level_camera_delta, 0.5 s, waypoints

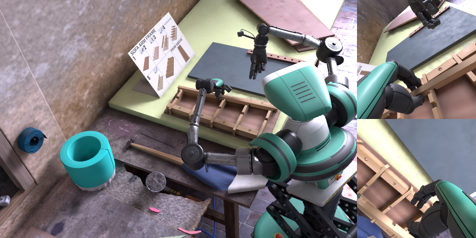R 216 1226 1457, -28 48 -83, 9 88 47, 30, tips 15 24 124, 24 69 125, 6 69 125, -10 40 65, -21 39 59. L 49 1282 1386, 7 99 11, -38 13 -92, 7, tips 15 -36 125, 23 -57 126, 6 -58 125, -10 -42 56, -22 -42 51. Base. Camera 1445, -9 71 70, 99 12 0

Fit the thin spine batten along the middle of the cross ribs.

R566479562556480494499t499501500i500500500r500500500l500500500 L467546512487502505493t501483494i499509496m499507496r500501501l501501501 B500500499
